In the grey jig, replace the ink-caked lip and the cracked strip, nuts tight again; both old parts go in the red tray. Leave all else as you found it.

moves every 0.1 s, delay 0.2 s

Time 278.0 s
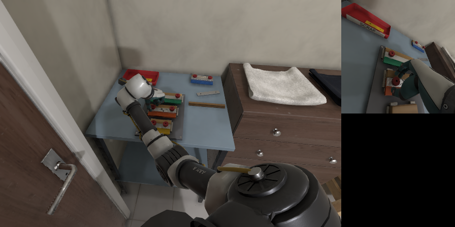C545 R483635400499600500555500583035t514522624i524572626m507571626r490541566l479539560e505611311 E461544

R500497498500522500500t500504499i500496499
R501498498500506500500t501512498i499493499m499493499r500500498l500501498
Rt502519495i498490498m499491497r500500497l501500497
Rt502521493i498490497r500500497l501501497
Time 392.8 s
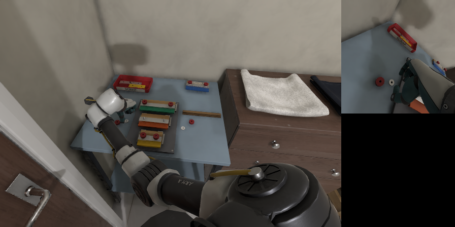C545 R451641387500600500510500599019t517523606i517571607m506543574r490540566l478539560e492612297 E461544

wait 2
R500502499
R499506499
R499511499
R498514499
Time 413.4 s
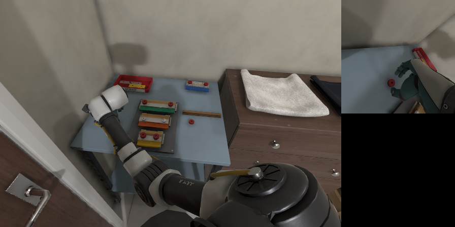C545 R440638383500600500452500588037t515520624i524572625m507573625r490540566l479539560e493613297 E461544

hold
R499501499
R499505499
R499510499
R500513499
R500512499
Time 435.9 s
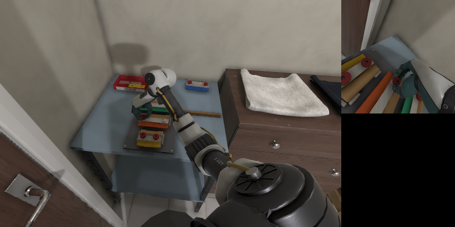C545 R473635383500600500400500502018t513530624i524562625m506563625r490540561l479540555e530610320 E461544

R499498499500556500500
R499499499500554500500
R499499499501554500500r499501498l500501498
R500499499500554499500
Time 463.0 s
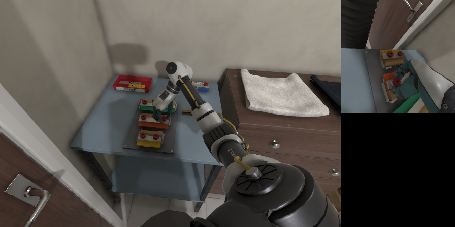C545 R497635380500600500419500441023t515525625i524563626m506564625r490540566l479539560e545603326 E461544

R500499499i499491497m499492497r500500497
R500499499t502519494i498490497m499491496r500500497l501500497
Rr500500497
Rr500500497l501501498
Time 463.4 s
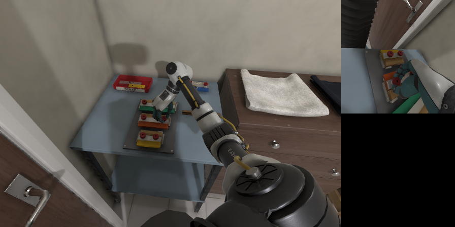C545 R497635380500600500419500441018t515529624i524561625m506563625r490540563l479539557e544603326 E461544

Rr500500497l500500498
R500499499500512500500
R500499499500533500500r500501497l500500498
R501499499501548500500
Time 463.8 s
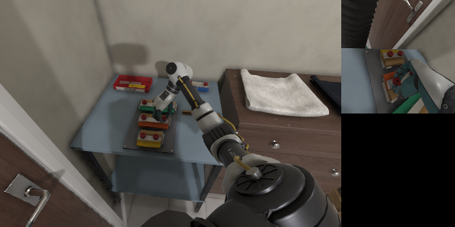C545 R497635380500600500419500441018t515529624i524562625m506562624r491540560l479540554e544603326 E461544

R501499499501552500500
R501499499500551500500r499501499l500501499
R500499499500550500500
R500499499500550500500
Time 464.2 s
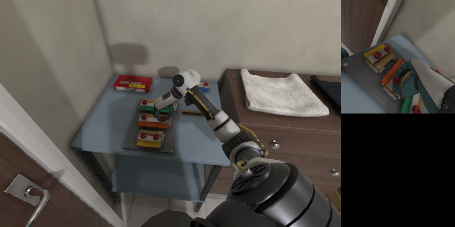C545 R497635380501600500400501498018t515530624i524562625m505562624r491541557l479540552e562605318 E461544

R500499499501550500500t502518495i498489496r500502499l500501499
R500499499501551500500
R500499499501551499500
R500499499500552499500
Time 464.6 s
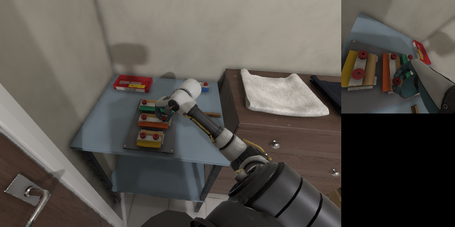C545 R497635380500600499425500566018t515530624i524562625m505563624r490542556l478541551e565613308 E461544

R500499499500552499500
R501499499500554499500
R501499498500554499500
R500499498500554498500
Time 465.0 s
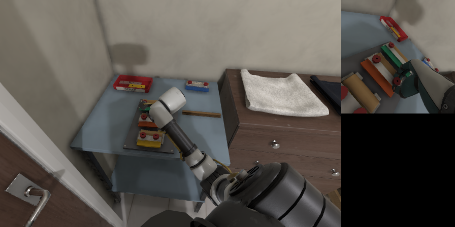C545 R497635380499600500491500600018t515530624i523562625m505563624r490543556l478541551e539625298 E461544

R500499498500552498500
R501499498500547499500t500514496i499492497m500494498
R501499499500531499500t500505499i500497499m500498499
R501499499500510499500t500499500i500501500m500501500
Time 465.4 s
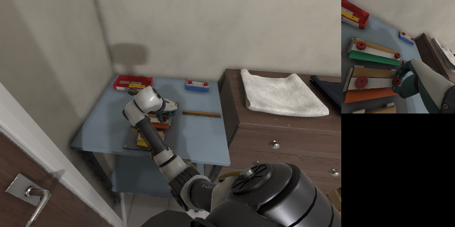C545 R497635380500600500565500576018t515530624i523562625m505562624r490543556l478541551e516623298 E461544

R501499498500482500500t501497500i500504500m500503500
R500499498500459501500t501496500i499506500m500505500
R500498499500448500500t500493500i500509500m500508500r500498504l500500503
R500497499500446500500t500495500r500499503l500499503
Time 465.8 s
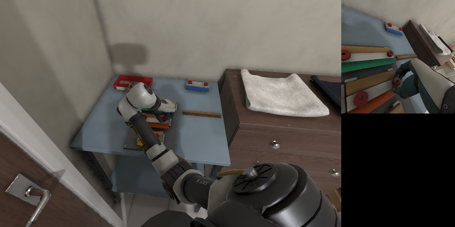C545 R498635380500600500576500565022t515527624i524564625m505564625r490543556l478541551e514621300 E461544

R500498500501445500500t500498500i500503500m501503501r500498506l501498506
R499498500501446501500r500499504l500499504
R499497499500447501500r500500504l500500503
R499497498500448501500r500500502l500500502
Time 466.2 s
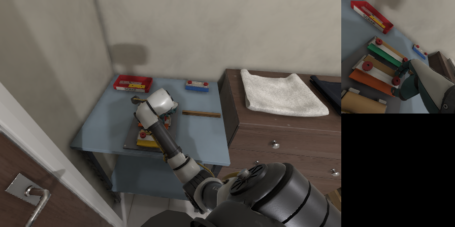C545 R498636380501600500508500600035t515522624i524572625m506572625r490542560l478540554e532626297 E461544

R499498498500449501500r500500502
R499498498499449501500r500500502
R499497499499449501500r500500502l501500501
R499497500499450501500r500499501
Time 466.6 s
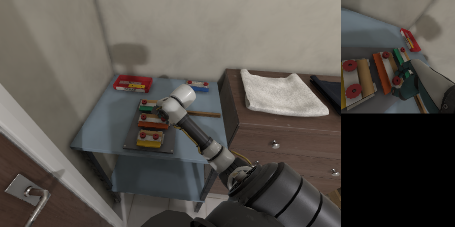C545 R497636380501600500436500577035t515522624i523572625m507572625r490541564l478540558e560617305 E461544

R499497500500451501500r500499501
R499497500500450501500
R499497500499449501500t500511500i500489500m500489500
R499498499499447501500
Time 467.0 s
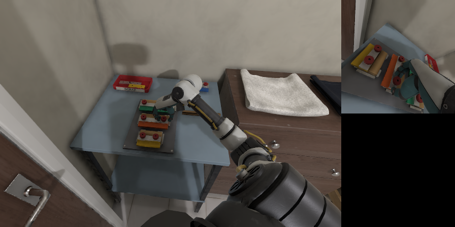C545 R497636380501600500401501513035t515522624i523572625m507572625r490540566l479539559e565606316 E461544

R499498498500458501500t500503499i500499500m500498499
R499497498500479500500t501507498i499499499m500498498r500500498l500500499
Rt501516495i499496498m499495497r500500497l500500497
Rt502519494i499492498m499492497r500500497
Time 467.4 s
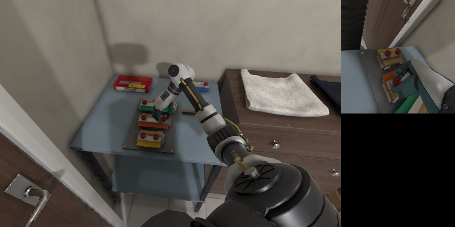C545 R497636380499600500416499445022t515528625i524565626m507564626r490540566l479539559e547603325 E461544

Rm499492497r500500497l501500498
Rt502517495i499491498m500490497r500500497l501501498
Rm500490496r500500497l501501498
Rr500500497l500500498
